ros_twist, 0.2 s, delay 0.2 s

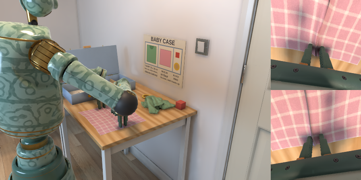R 404 -185 13, 0 1 -100, 100 1 0, 20. L 409 71 13, 0 0 -100, -100 1 0, 20. Base. Camera -112 -1049 592, 53 77 -36, 82 -57 0

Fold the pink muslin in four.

right_twist: {linear: {x: 0.000, y: 0.001, z: 0.005}, angular: {x: -0.04, y: -0.02, z: 0.00}}
right_gripper: {position: 0.015}
left_twist: {linear: {x: 0.002, y: -0.001, z: 0.000}, angular: {x: 0.00, y: 0.00, z: 0.00}}
left_gripper: {position: 0.014}
cmd_vel: {linear: {x: 0.000, y: 0.000}, angular: {z: 0.00}}
